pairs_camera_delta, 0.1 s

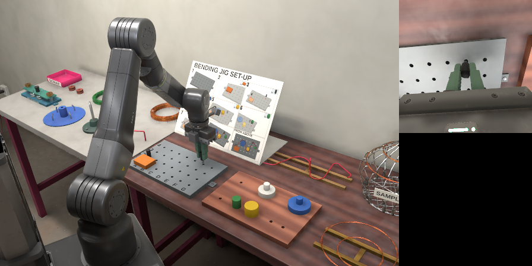R 9 81 1502, 8 86 50, 75 28 -60, 15. Base. Camera 881, -8 -86 -50

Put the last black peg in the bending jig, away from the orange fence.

position x=+0 y=+4 z=+1 rotation rx=+0.1 ry=+0.0 rz=+0.0 grip=-15
